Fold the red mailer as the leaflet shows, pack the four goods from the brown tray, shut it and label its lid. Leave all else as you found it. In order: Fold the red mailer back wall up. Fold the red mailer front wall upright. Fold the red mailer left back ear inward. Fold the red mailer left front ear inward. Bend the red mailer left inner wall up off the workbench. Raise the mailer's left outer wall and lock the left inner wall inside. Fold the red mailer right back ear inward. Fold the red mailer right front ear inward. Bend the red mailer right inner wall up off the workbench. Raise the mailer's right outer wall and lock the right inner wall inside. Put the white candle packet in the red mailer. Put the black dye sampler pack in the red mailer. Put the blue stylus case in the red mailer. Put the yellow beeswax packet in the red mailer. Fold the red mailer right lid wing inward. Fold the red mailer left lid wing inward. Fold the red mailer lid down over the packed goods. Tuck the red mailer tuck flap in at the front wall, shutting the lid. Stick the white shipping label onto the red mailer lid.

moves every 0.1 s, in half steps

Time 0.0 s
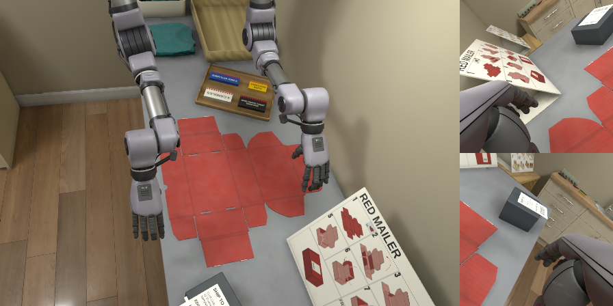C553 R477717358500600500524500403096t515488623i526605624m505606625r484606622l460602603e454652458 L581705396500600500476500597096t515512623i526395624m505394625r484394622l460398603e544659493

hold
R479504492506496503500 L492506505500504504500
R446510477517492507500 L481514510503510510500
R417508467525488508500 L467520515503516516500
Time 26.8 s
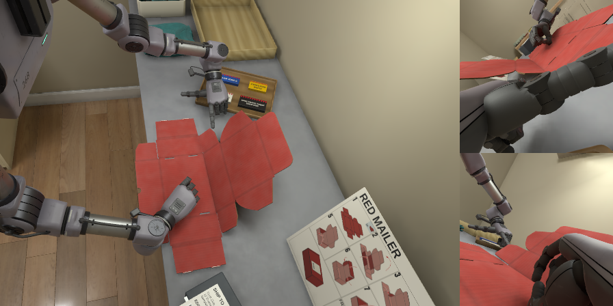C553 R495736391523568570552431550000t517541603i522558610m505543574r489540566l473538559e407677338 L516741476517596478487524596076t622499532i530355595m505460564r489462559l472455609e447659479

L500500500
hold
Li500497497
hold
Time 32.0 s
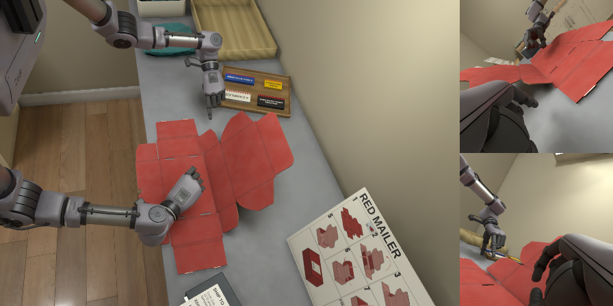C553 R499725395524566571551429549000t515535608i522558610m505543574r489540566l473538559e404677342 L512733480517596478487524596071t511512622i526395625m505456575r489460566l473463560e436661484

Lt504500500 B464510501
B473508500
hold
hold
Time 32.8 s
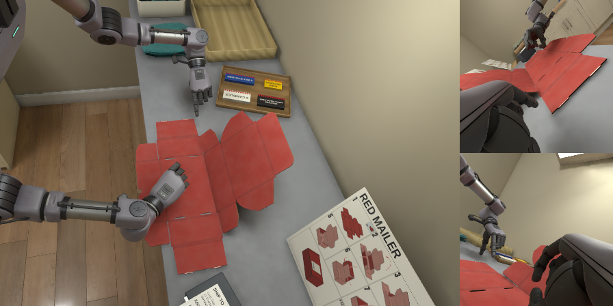C553 R487726397524566571551429549000t516535608i522558610m505543574r489540566l473538559e393677345 L500733483517596478487524596071t515512622i526395625m505456575r489460566l473463560e425661486

L498498496t500496502
R501500494496496500500 L478490480498496504500t500493502i499504501
R505500488490494499500 L456484462495494508500t500491501i499507501
R505498484488492499500 L445482451493492511500t500490500i499509501
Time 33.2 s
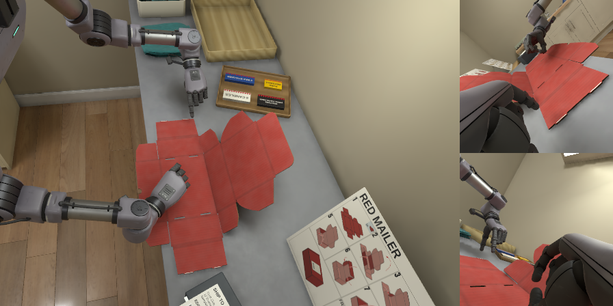C553 R487726396522570568549432554000t516535608i522558610m505543574r489540566l473538559e394677344 L494731477514596477483526595059t515503625i525401626m505456575r489460566l473463560e417664487

R505498486488492499500 L447480450493492511500t500490497i499509500
R509498489488490499500 L449480448493492511500t500489492i499510497
R509500491488490499500 L449484446493490509500t500489488i499510493
R507500491490490499500 L451486446493490509500t500490487i499510489
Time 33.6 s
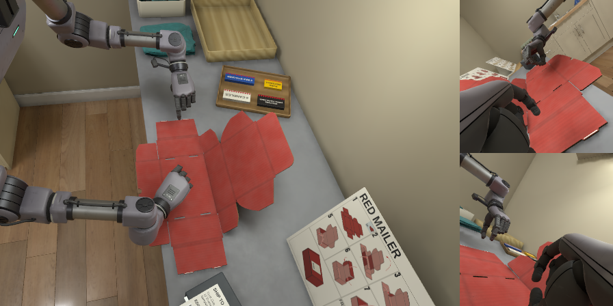C553 R489726393518575563544436563000t516535608i522558610m505543574r489540566l473538559e396677344 L482726465509596473474528592037t515488615i524415621m505456575r489460566l473463560e400667487

R505500492490488499500 L449488446491490509500t500497493i499509487
R509500493488488499500 L453490444491488507500t500497495i500504493
R510500495488488499500 L453490442493488507500t500501500i500501499
R508500497490488499500 L453492440493488507500t501494498i500503501m500500499r500500499l500500499
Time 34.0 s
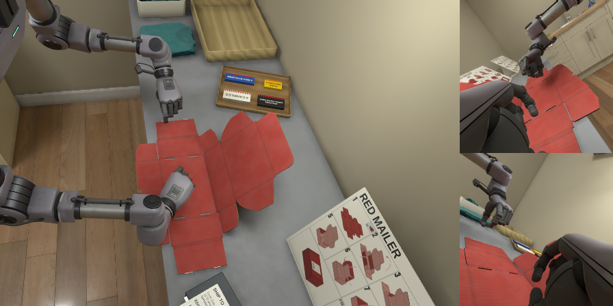C553 R490726391513580558538442572000t516535608i522558610m505543574r489540566l473538559e401677344 L471724453506595469464531588031t515485609i524421613m505456575r489460566l473463560e386669485

R510500497490486499500 L455494440493488507500t500499499i500501498m500501500r500500501
R512500499490486499500 L457496440493486507500t500498500i500502499m500500499r500500501
R512500501490486499500 L461496439493484507500t500502500i500500498m500500501
R512502501490484499500 L460498437490484505500m500500501
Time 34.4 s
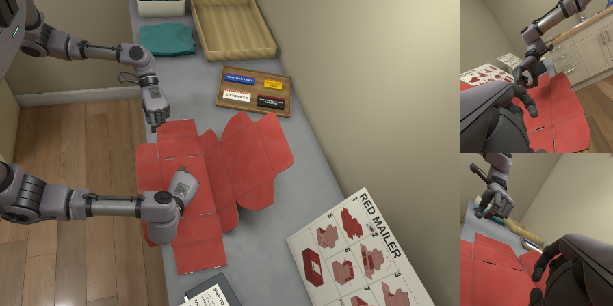C553 R492726391507584553529447580000t516535608i522558610m505543574r489540566l473538559e407676345 L462723439505593464453534582028t516483609i524424611m505456574r489460566l473463559e373671476

R514500503490484499500 L460500435490486505500m500500501
R514500505490484501500 L464500433490484505500
R517502507490482501500 L466502433490482503500m500500499
R523506508492482501500 L466510433488480499500
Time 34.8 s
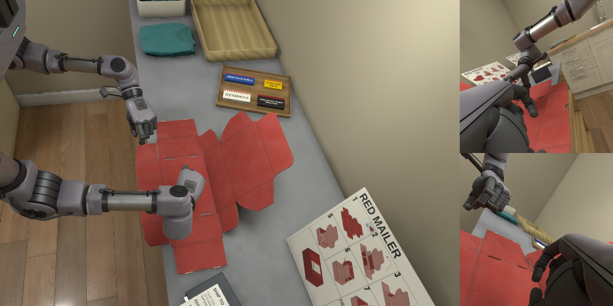C553 R495727392501588548519452586000t516535608i522558610m505543574r489540566l473538559e416674347 L455723426507591459443538573029t516484608i524424610m505456575r489460566l473463559e362671460

R529512513492482501500 L471520438487480493500
R534516519494482501500 L475532444485478487500
R536520521494484503500 L479542448484476483500
R530524517496488502500 L486546457486480483500
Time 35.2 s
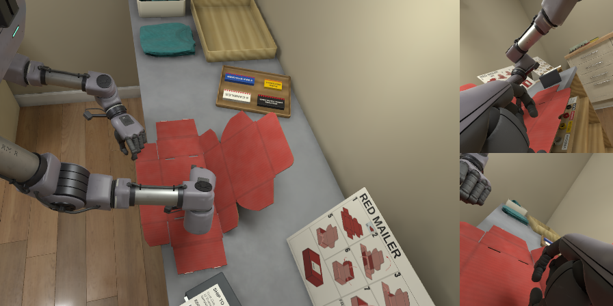C553 R502731396493590544507457590000t516535608i522558610m505543574r489540566l473538559e431669349 L449731412524584451436552557029t516484608i524424610m505457574r489460566l473463559e353668446

R523528514496490500500 L489550465487484485500
R513530507498494500500 L498544480491492489500
R504530504 L505536490495498492500
R502530500 L514528497
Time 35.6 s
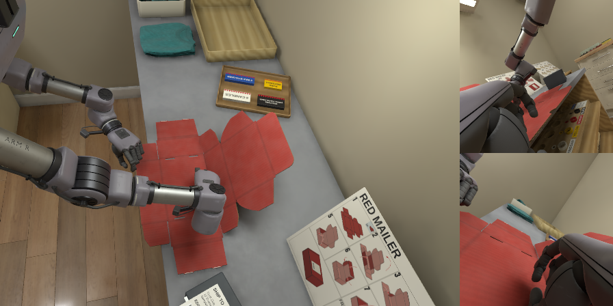C553 R505737397491590543504457590000t516535608i522558610m505543574r489540566l473538559e444662349 L449739408533579448437559550029t516484608i524424610m505457574r489460566l473463559e355669445

R500528498 L516524501498502498500
R498520500 L512516503
R492518503t496496503 L503506506500500500500
hold
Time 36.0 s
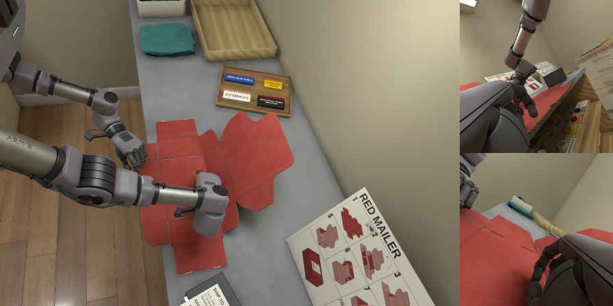C553 R506739396492591541504459591000t520541606i522558610m505543574r489540566l473538559e447659349 L452742408533578447438560550029t516484608i524424610m505457574r489460566l473463559e359671446

Rt493493504 L498498502
Rt492491504 L500498502
Rt491490504
R489514507t490489504 L500498504
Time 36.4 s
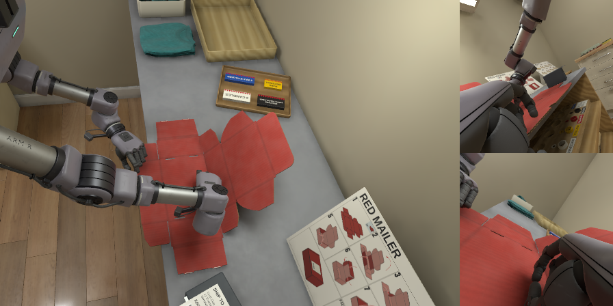C553 R506739396492591540505460592000t520540607i522558610m505543574r489540566l473538559e447659349 L452742408533578447438560550029t516484608i524424610m505457574r489460566l473463559e359671446

Rt489489504
Rt488488504 L500498504
Rt487488504
Rt487487504
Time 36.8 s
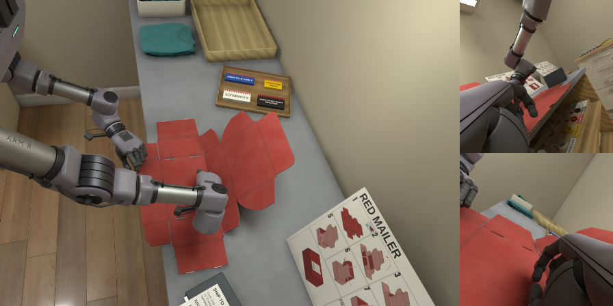C553 R506739397492591540505460592000t518539607i522558610m505543574r489540566l473538559e446660350 L452742408533578447438560550029t516484608i524424610m505457574r489460566l473463559e359671446

Rt487487504
Rt489486504
Rt489486504
Rt489485504 L510498503
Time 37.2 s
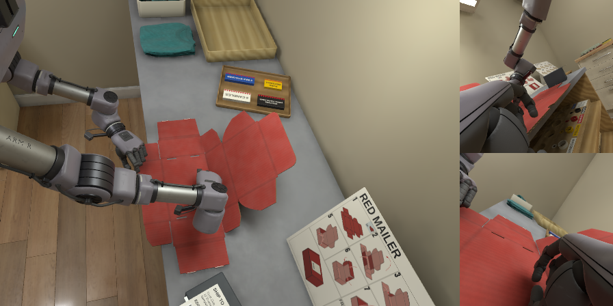C553 R506739397492591540505460592000t516538607i522558610m505543574r489540566l473538559e446660350 L452742408533578447438560550029t516484608i524424610m505457574r489460566l473463559e359671446

L531498505
Rt489485505 L545496508
Rt489484505 L543492510500500502500
L531480507501500506500
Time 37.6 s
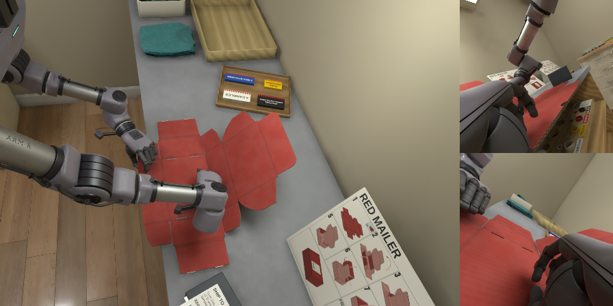C553 R506738397492591540505460592000t516537608i522558610m505543574r489540566l473538559e446660350 L460741410532578447437560550029t516484608i524424610m505457574r489460566l473463559e364673447

Rt489484504 L518462502499500512500
Rt489484504 L512452501498500520500
Rt490484503 L514452505496500526500
L523454508495496531500t500499499
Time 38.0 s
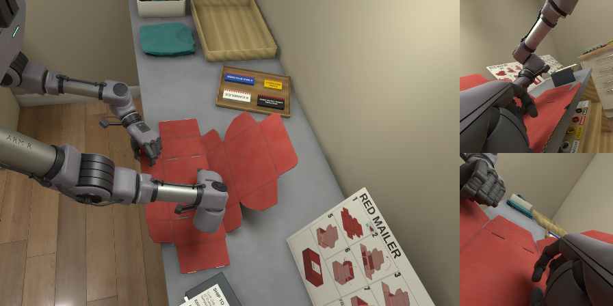C553 R507738397492591540505460592000t514536609i522558610m505543574r489540566l473538559e446660350 L463731410519581445428550548030t515485609i524424610m505457574r489460566l473463559e364673444

L531458509493494531500
Rt492484503 L537462509494494527500
L539468511496494520500t500498498
Rt493484503 L543474512497494516500t500497498
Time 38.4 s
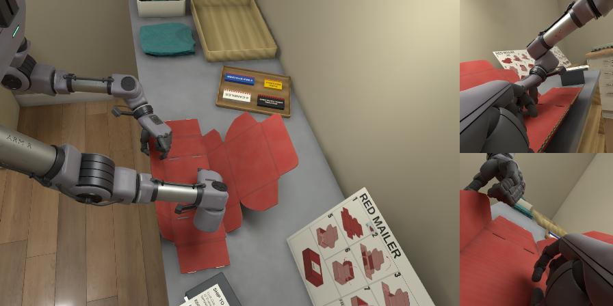C553 R507738398493591540505460592000t513536608i522558610m505543574r489540566l473538559e446660350 L471724412507581442418538543030t515485609i524424610m505457574r489460566l473463559e370674442

L545480512499496510500
Rt495484503 L547488512501498506500
L545498512
Rt496485503 L547504512
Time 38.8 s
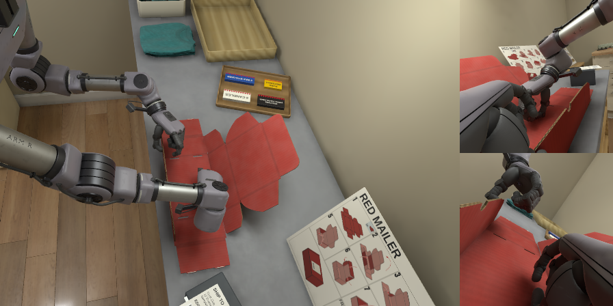C553 R507738398493591540505460592000t513536607i522558610m505543574r489540566l473538559e446660350 L481722415504581442416534542029t516484608i524424610m505457574r489460566l473463559e380676444

Rt497486503 L547508512
Rt497488503 L545514512500500500500
Rt498488502 L541522510
Rt498489502 L535530511
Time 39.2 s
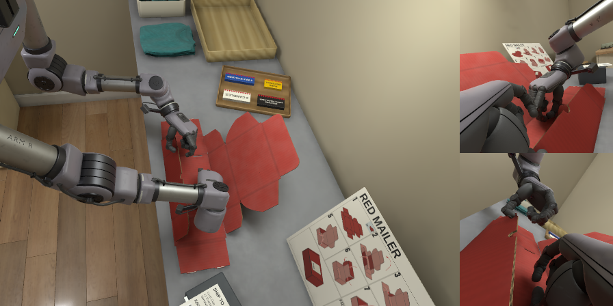C553 R507738397493591540504460592000t514537606i522558610m505543574r489540566l473538559e447659350 L490725417504581442416534541029t517484608i524424610m505457574r489460566l473463559e390677447

Rt498489502 L527534508
Rt498490502 L521534508t498500500
Rt499490502 L518536504t495500500
L514536501t493500501
